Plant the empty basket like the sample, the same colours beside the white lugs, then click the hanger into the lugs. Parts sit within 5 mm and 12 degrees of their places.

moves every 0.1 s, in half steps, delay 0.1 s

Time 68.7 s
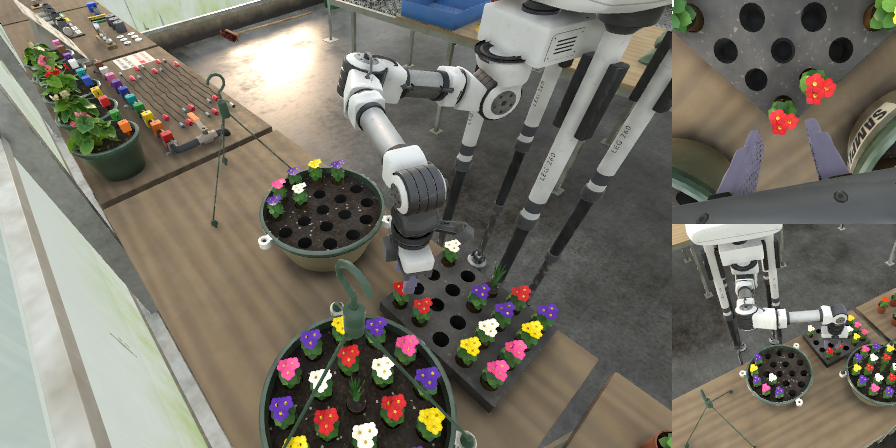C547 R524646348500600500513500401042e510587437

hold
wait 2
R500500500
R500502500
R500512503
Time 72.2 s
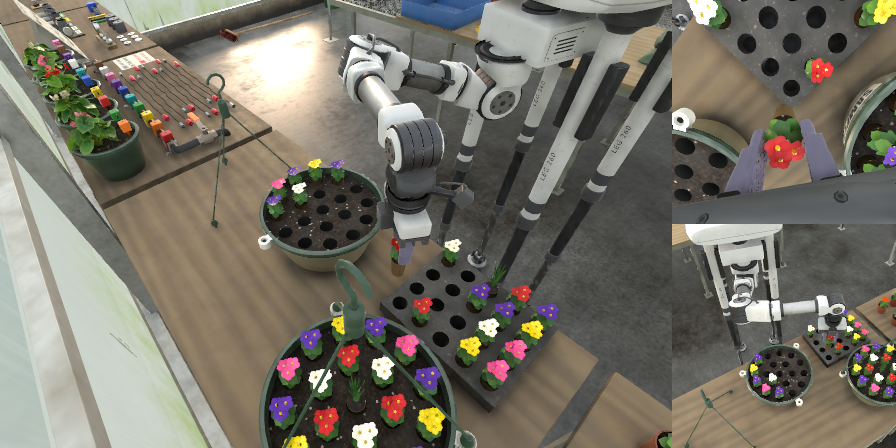C547 R520624355500600500513500401033e512577444

R452442576
R448458583
R445472589e502488585
R442482592
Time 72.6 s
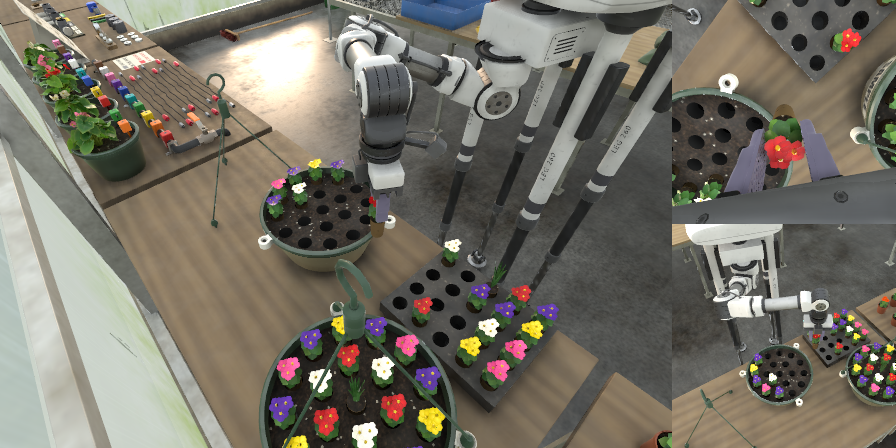C547 R510614372500600500513500401033e512573461

R444490593
R442498594
R442500592
R441500593500500500500
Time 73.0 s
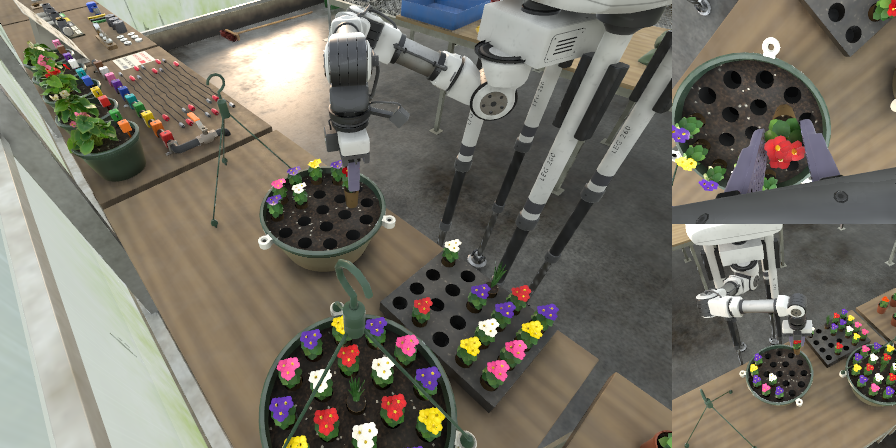C547 R499613391500600500513500401033e513575478

R444502593
R444504593
R446504584
R453506574
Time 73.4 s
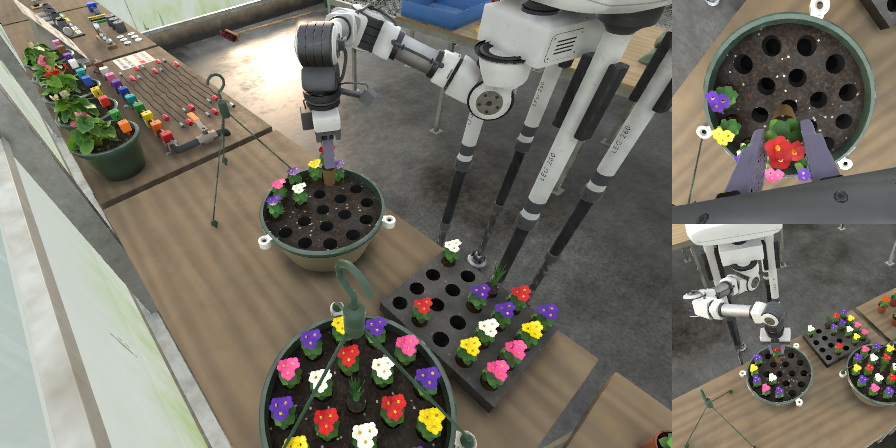C547 R487614410500600500513500401033e515579493

R467508552
R481508531
R492504514
R496502504
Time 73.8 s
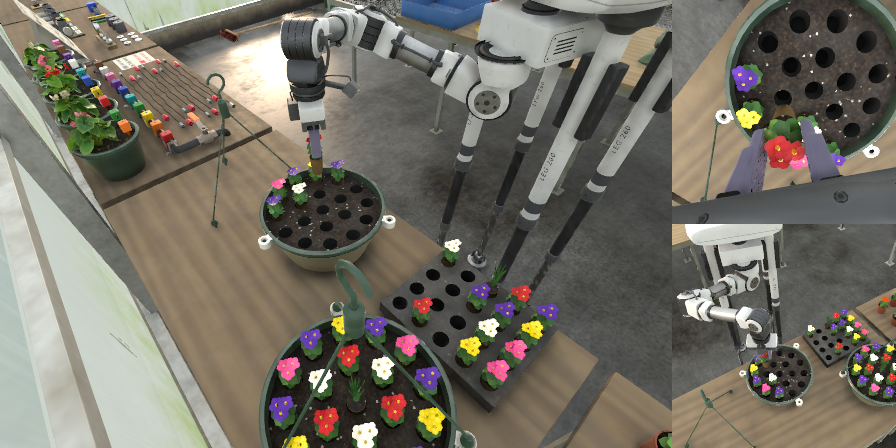C547 R483615418500600500513500401033e517581498

hold
hold
R500512500
R500528500
R500556500e499520513
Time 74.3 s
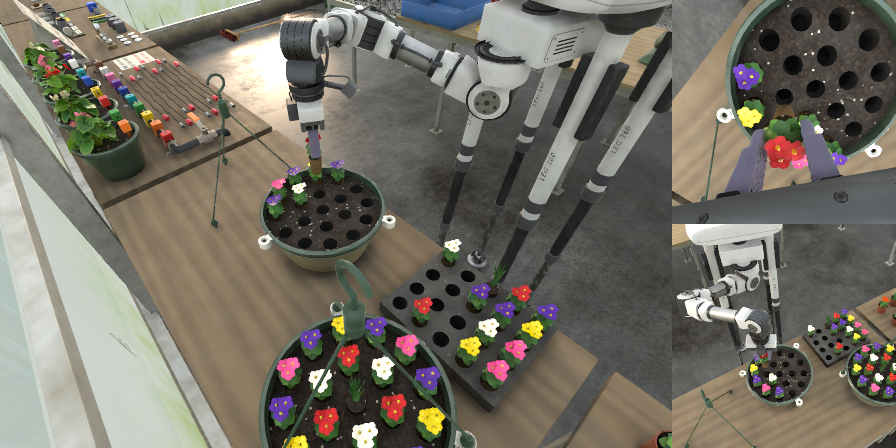C547 R482617418500600500513500401033e517582498

R501574499
R503572500
R500558500
R500544500
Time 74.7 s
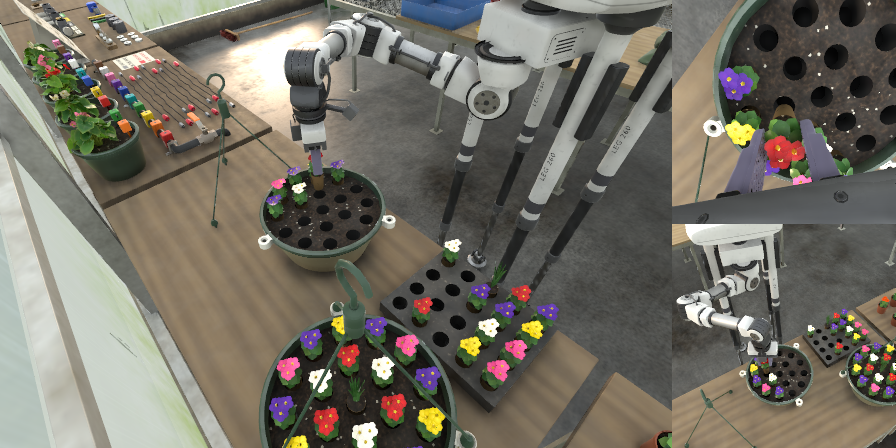C547 R482630418500600500513500401033e516588500

R500538500
R501536499
R500534500
R500526500
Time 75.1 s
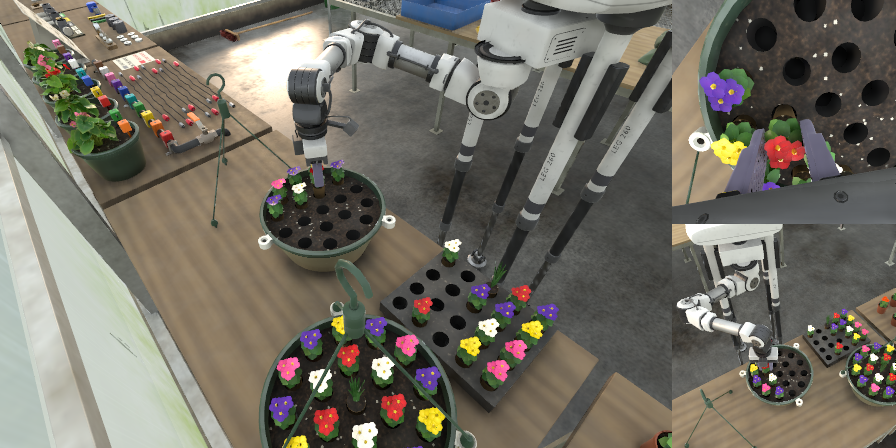C547 R482638418500600500513500401033e515591501

R500518500500500500510
R500508500500500500506
hold
hold
